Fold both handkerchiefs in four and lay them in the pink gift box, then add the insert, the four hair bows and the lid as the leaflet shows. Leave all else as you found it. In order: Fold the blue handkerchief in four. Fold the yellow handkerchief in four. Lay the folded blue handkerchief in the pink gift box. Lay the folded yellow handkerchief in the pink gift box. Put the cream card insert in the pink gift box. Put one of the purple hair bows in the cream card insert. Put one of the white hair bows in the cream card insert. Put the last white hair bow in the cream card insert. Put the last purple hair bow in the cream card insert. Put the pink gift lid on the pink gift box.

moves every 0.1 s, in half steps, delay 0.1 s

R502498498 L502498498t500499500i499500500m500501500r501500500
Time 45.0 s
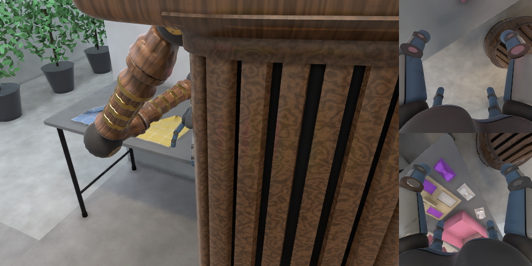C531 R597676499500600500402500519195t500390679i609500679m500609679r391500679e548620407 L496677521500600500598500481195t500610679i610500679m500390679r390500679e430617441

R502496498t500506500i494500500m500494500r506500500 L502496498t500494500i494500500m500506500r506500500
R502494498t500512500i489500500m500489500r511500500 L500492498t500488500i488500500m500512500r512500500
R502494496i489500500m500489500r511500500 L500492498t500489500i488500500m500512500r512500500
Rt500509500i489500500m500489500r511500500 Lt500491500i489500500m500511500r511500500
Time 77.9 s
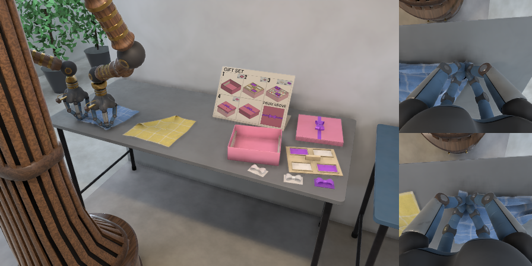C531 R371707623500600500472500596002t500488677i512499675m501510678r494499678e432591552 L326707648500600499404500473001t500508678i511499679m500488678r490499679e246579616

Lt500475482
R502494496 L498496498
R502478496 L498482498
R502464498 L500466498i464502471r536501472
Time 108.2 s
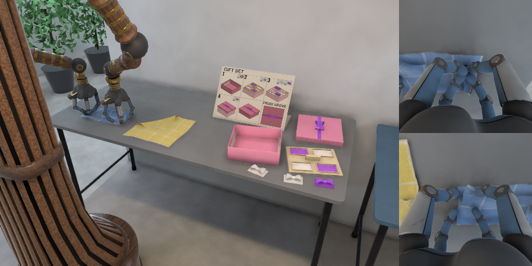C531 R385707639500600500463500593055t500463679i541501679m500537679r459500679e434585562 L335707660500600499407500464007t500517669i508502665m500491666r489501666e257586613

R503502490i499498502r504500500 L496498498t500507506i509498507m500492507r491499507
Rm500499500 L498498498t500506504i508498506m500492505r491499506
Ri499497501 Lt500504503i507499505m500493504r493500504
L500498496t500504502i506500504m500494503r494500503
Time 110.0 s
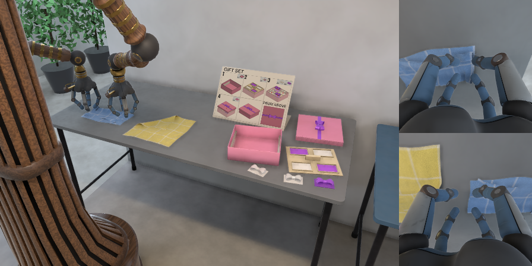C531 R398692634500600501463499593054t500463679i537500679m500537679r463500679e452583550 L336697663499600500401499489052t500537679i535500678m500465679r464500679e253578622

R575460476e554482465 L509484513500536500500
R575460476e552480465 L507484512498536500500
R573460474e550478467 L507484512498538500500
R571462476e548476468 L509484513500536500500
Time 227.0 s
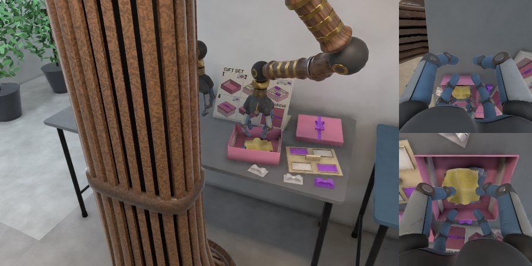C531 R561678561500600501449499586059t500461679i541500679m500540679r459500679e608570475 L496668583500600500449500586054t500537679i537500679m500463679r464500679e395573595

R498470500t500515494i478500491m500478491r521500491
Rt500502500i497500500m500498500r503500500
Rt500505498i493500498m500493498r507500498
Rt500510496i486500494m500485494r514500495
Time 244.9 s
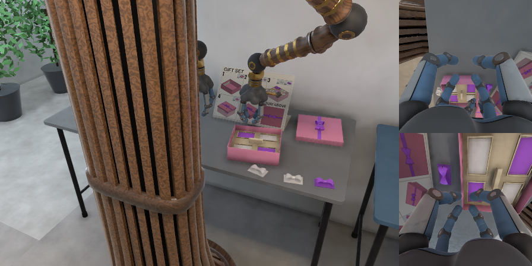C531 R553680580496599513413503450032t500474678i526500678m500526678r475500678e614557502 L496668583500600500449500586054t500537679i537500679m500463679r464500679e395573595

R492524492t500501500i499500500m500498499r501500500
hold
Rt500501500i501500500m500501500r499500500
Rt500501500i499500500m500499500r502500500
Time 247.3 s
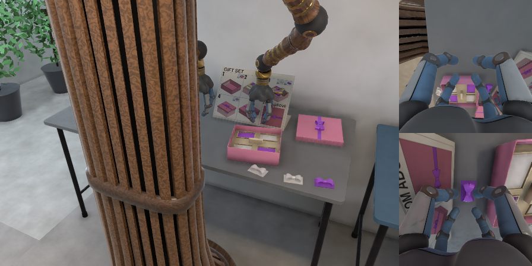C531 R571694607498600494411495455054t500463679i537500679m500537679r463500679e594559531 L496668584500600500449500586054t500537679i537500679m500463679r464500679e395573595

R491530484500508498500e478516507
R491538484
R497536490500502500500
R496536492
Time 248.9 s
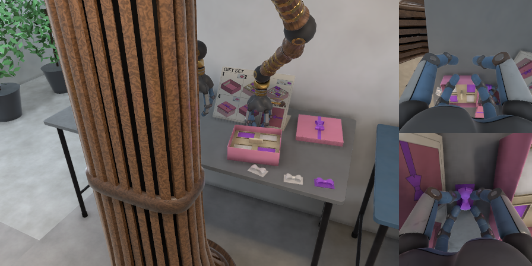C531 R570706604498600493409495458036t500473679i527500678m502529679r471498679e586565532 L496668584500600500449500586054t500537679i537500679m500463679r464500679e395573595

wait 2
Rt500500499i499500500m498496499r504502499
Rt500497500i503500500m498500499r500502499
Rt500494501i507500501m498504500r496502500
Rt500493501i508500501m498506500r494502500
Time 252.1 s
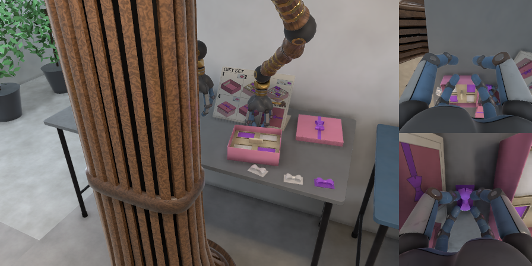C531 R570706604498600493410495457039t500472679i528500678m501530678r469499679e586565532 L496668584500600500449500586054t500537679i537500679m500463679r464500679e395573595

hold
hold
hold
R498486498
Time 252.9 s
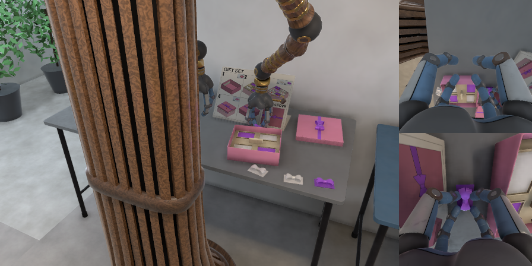C531 R570700603498600493410495457038t500472678i527500678m501530678r470499679e591563530 L496668584500600500449500586054t500537679i537500679m500463679r464500679e395573595

Re500494508
hold
hold
hold
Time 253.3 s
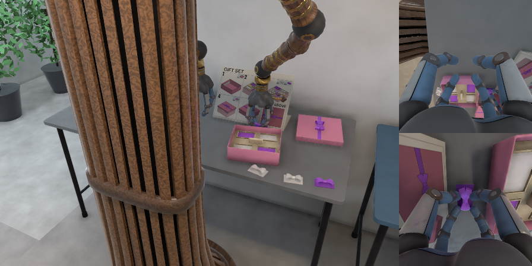C531 R570699603498600493410495457037t500472678i527500678m501529678r470499678e592562530 L496668584500600500449500586054t500537679i537500679m500463679r464500679e395573595

R498470496502500498500
R496442494504498496500
R487424481504496494500
R472422462504494492500e553454481
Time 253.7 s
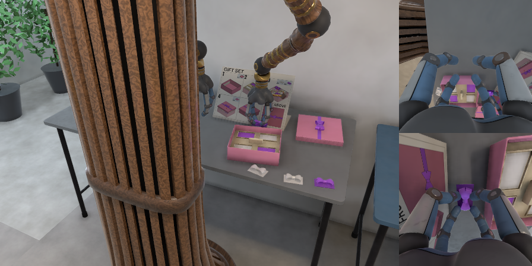C531 R570691603500600495410498456037t500472678i527500678m501529678r471499678e601556527 L496668584500600500449500586054t500537679i537500679m500463679r464500679e395573595

R455442444506492492500e543466476
R440470427506494492500e527488473
R432490418504496494500
R436502421502494494500
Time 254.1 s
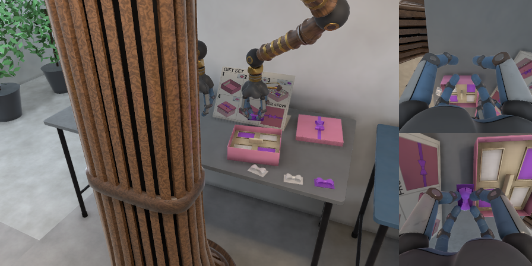C531 R559681590507600501412506452037t500472678i527500678m501529678r471499678e608552520 L496668583500600500449500586054t500537679i537500679m500463679r464500679e395573595

R453516439502496496500
R472522462502498498500
R485516483
hold
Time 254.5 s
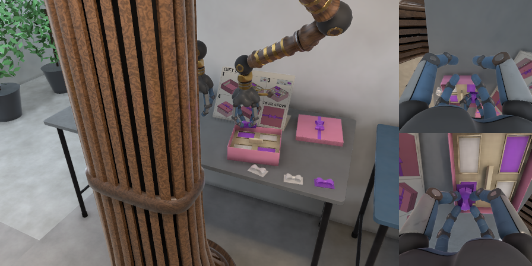C531 R551684578509600503414509450037t500473678i527500678m501529678r471499678e607556517 L496668583500600500449500586054t500537679i537500679m500463679r464500679e395573595

hold
hold
hold
hold
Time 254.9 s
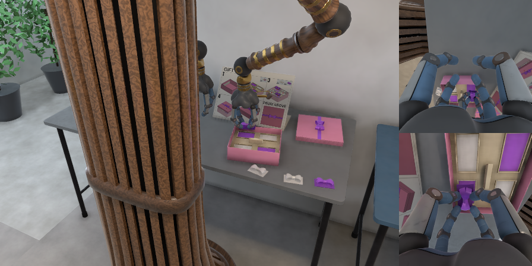C531 R550684579509600503414509450037t500473678i527500678m501529678r471499678e607556517 L496668583500600500449500586054t500537679i537500679m500463679r464500679e395573595

hold
R500498498
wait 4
R498518496500500498500
R498536496
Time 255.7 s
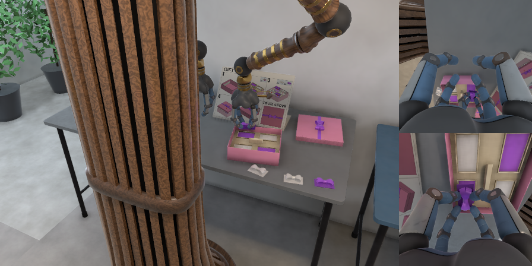C531 R551686578509600503414510450037t500473678i527500678m501529678r471499678e606557517 L496668584500600500449500586054t500537679i537500679m500463679r464500679e395573595

R496540496
R496536496
R492522494
R488506491
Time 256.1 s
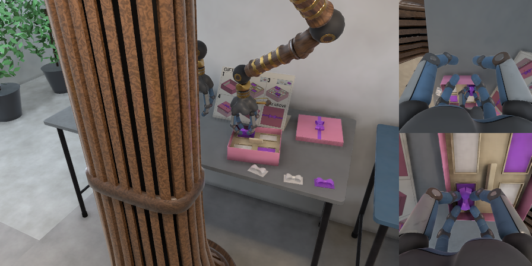C531 R550694578510599503414510450037t500473678i527500678m501529678r471499678e603561517 L496668584500600500449500586054t500537679i537500679m500463679r464500679e395573595

R490498493t500498500i502500500m499500500r500501500
R496498496t500494500i506500501m499504501r496501500
Rt500492500i509500501m499507501r493501500
Rm499507501r493501500
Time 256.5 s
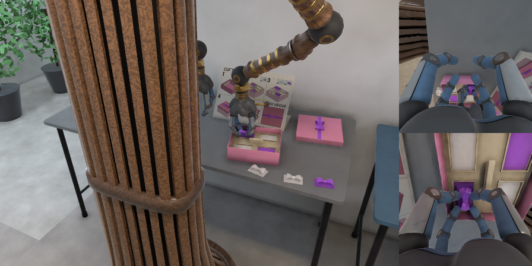C531 R549694577510599503414510450045t500467678i531500678m500532678r468500678e602561517 L496668584500600500449500586054t500537679i537500679m500463679r464500679e395573595

Rt500496501
Rm500502500
hold
hold
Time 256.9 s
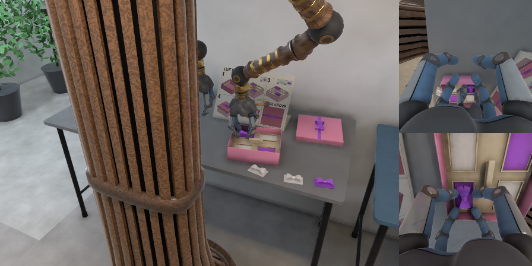C531 R549694577510599503414510450053t500463679i536500679m500536679r463500679e602561517 L496668584500600500449500586054t500537679i537500679m500463679r464500679e395573595

R500474498r501500500 L519504477500504500500
R502448498 L540508456500508500500
R512436493500504500500 L559512437500510500500
R527436483498512502500 L570514426500512500500
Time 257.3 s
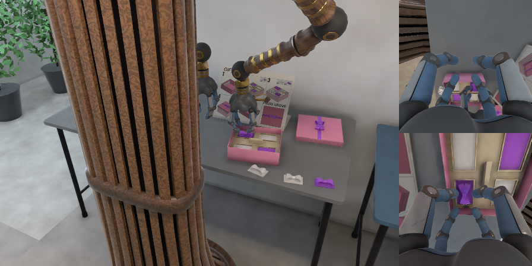C531 R550684577510599503413510451053t500463679i536500679m500536679r464500679e607557516 L504670576500600499453501589054t500537679i537500679m500463679r464500679e404576593

R547450474500524504500 L574514420502514500500
R564466467500532504500 L574514420502514498500
R570474462500534504500 L574516418500514498500
R570474462500534504500 L572516422500514498500
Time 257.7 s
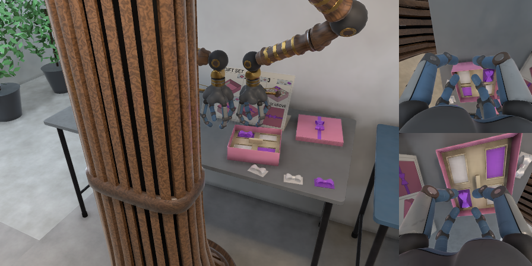C531 R563676570507600501405508471053t500463679i536500679m500536679r464500678e617552503 L521674558499600500463500593054t500537679i537500679m500463679r464500679e423582587

R570474464500534504500 L572514422500514498500
R568474465500534504500 L570514424500512498500
R566474465500534504500 L568514427500512498500e575518450
R560476467500532504500e523478443 L564512431500512496500e569516447
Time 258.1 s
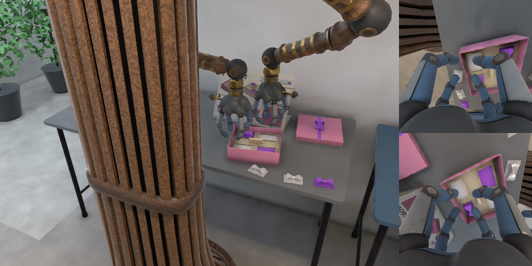C531 R578670562504600500400504497053t500463679i536500679m500536679r464500678e624548486 L537677541499600500473500596054t500537679i537500679m500463679r464500679e442586578

R558478469500528504500 L560512433500512496500e561516443
R556478471500526504500 L559510439500510496500e556516433
R549480473500526502500 L555516441500510498500e559508443
R543482476500522502500 L553534445500512496500e570492460
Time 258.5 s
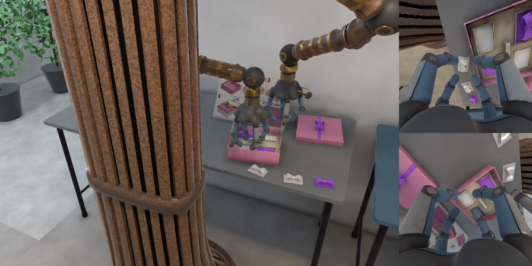C531 R591666556501600500402501518053t500463679i536500679m500536679r464500678e628543474 L551681527499600500481500598054t500537679i537500679m500463679r464500679e456588565

R531486482498516502500 L544548454500514496500
R514492493 L523552477
R500498498500502500500 L506546496500504496500
L498524504
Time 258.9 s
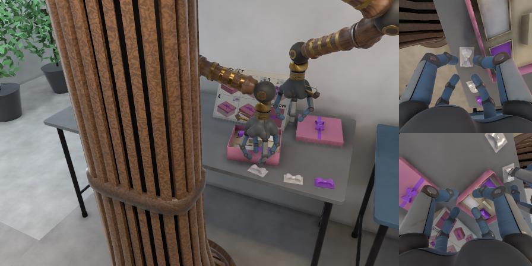C531 R596664554500600500403500526053t500463679i536500679m500536679r464500678e629542470 L557693521499600500488500599054t500537679i537500679m500463679r464500679e466587559

hold
hold
hold
hold
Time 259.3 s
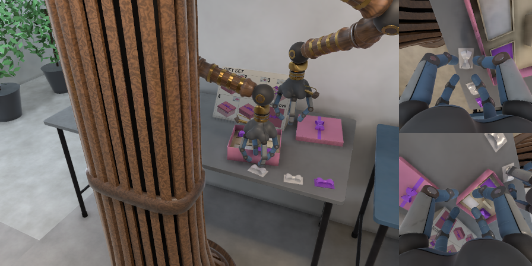C531 R595664554500600500403500525053t500463679i536500679m500536679r464500678e629542470 L557693521500600500488500599054t500537679i537500679m500463679r464500679e466587559

L492506508
R498498500 L483512513
L487508519
L497502522
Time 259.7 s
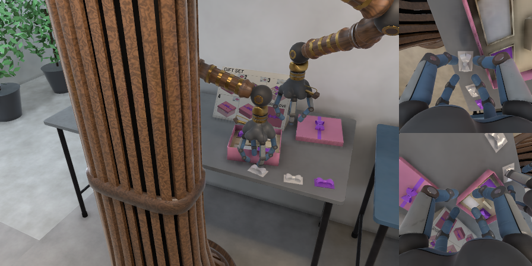C531 R595664554500600500403500525053t500463679i536500679m500536679r464500678e629542470 L555695523500600500488500599053t500536679i537500679m500463679r464500679e463588559

L505498524
L505498524
L505498524
L503498522
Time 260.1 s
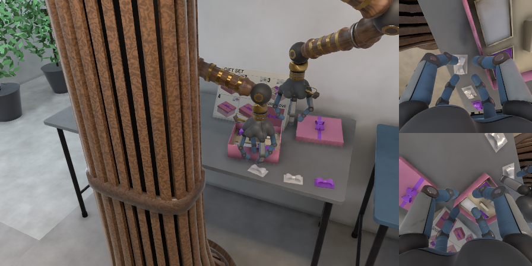C531 R596664554500600500403500525053t500463679i536500679m500536679r464500678e629542470 L556695529500600500488500599053t500536679i537500679m500463679r464500679e464587561

L501498512
Lt500501500
hold
hold
L499496480
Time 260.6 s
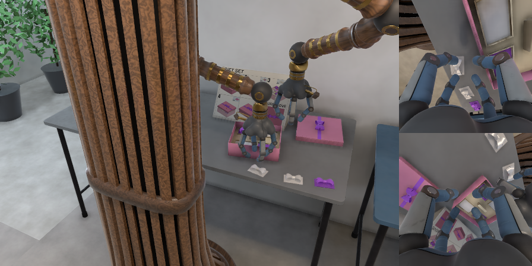C531 R595664554500600500403500525053t500463679i536500679m500536679r464500678e629542470 L557695531500600500488500599054t500537679i537500679m500463679r464500679e464587561

L502492460
L502492454
L502492460
L499496476
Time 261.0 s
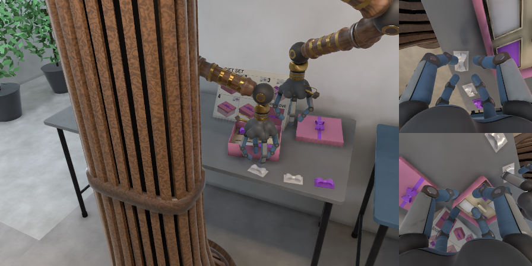C531 R595664554500600500403500525053t500463679i536500679m500536679r464500678e629542470 L558693522500600500488500599054t500537679i537500679m500463679r464500679e467587558

L498498492
hold
hold
hold
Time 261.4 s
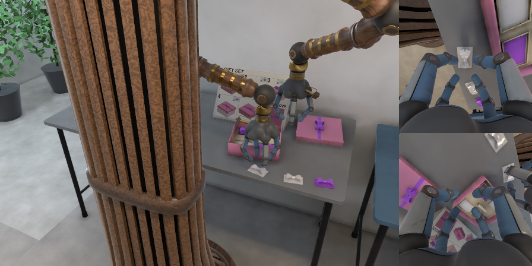C531 R595664554500600500403500525053t500463679i536500679m500536679r464500678e629542470 L558693521500600500488500599054t500537679i537500679m500463679r464500679e467587558

hold
L494514498504500496500
L494530498510500493500
L494538498
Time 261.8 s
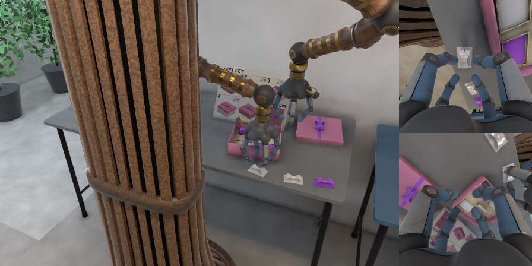C531 R595664554500600500403500525053t500463679i536500679m500536679r464500678e629542470 L558696521502600502488498599054t500537679i537500679m500463679r464500679e466588556

L494538498504500496500
L494536498
L496530498
L498516500
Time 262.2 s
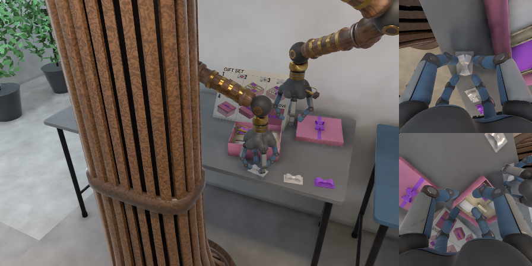C531 R595664554500600500403500525053t500463679i536500679m500536679r464500678e629542470 L558705521504600505488495599054t500537679i537500679m500463679r464500679e468588553

hold
hold
Lt500498500i497500500m500502500r504500500
Lt500492500i492500500m500508500r509500500
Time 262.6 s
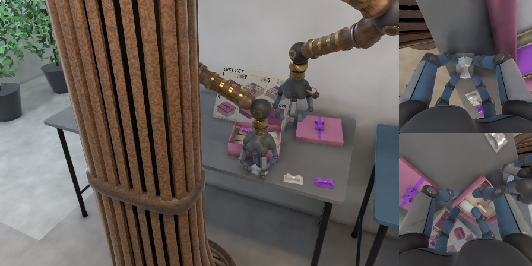C531 R595664554500600500403500525053t500463679i536500679m500536679r464500678e629542470 L558706521504600505488495599054t500537679i537500679m500463679r464500679e468588552

Lt500489500i489500500m500511500r511500500
Lt500490500i495500500m500510500r506500499
Lt500495500i494500500m500506500r506500499
Lt500497499i494500498m499505498r507500498
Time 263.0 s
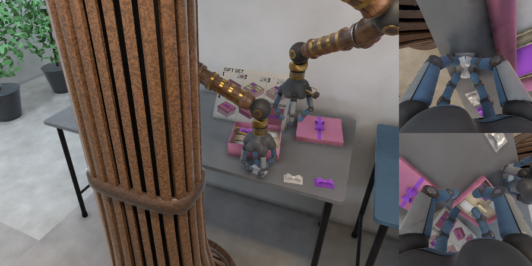C531 R595664554500600500403500525053t500463679i536500679m500536679r464500678e629542470 L558705521504600505488495599040t500529680i531500680m501469681r470500680e468588553

Lt500496498i493500497m499507497r508500497
Li493500497r508500497
hold
hold
L496476500e501494514
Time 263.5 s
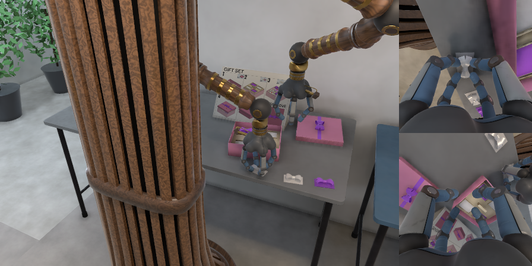C531 R595664554500600500403500525053t500463679i536500679m500536679r464500678e629542470 L558706521504600505488495599037t500528679i528500679m501471680r472501680e468588553

L496450500
L498428500498494500500
L496416502496486500500
L491412518494480500500
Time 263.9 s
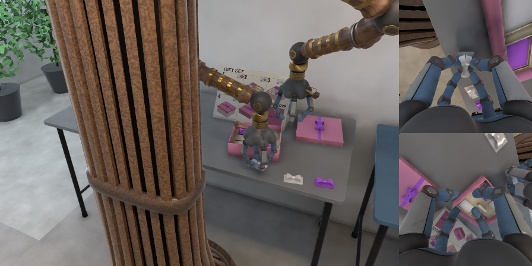C531 R595664554500600500403500525053t500463679i536500679m500536679r464500678e629542470 L558694521505600504485496599035t500527679i526500679m501472679r473501680e463588558

L484420539492476500500
L477450567490476499500
L467480586492478502500
L465494594492480502500e450504529
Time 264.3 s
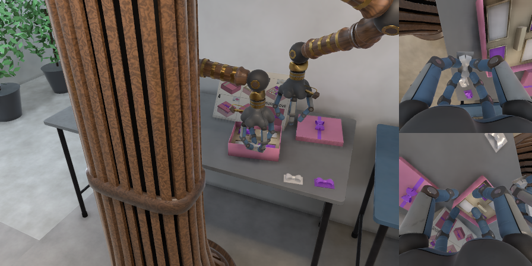C531 R595664554500600500403500525053t500463679i536500679m500536679r464500678e629542470 L554680532506600499468503595034t500526678i525500678m501472679r474501679e450591564

L467498596494480500500
L467498596494480500500
L467502586494482500500
L479516557496486500500
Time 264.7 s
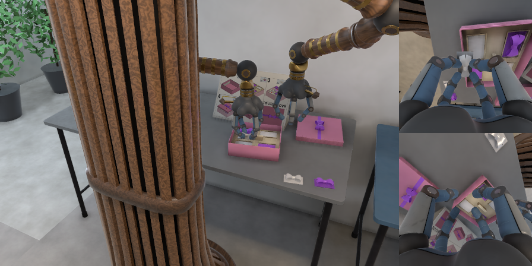C531 R595664554500600500403500525053t500463679i536500679m500536679r464500678e629542470 L547680553507600494454508588033t500526678i525500678m501473679r474501679e439592568

L489528525
L496522508500498502500
L498506500
hold
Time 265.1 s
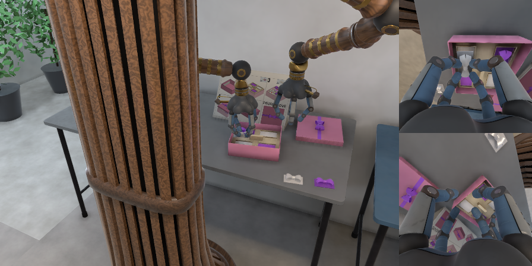C531 R595664554500600500403500525053t500463679i536500679m500536679r464500678e629542470 L545684559506600492450510586033t500525678i524500678m501473679r474501679e439592568

hold
hold
L500518496
L504536492502498498500
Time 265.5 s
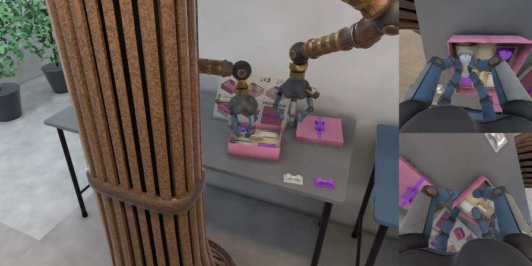C531 R595664554500600500403500525053t500463679i536500679m500536679r464500678e629542470 L545685559506600493450510586032t500525678i524500678m501473679r475501679e439592567

L502540494
L498536500
L494522506
L489508509
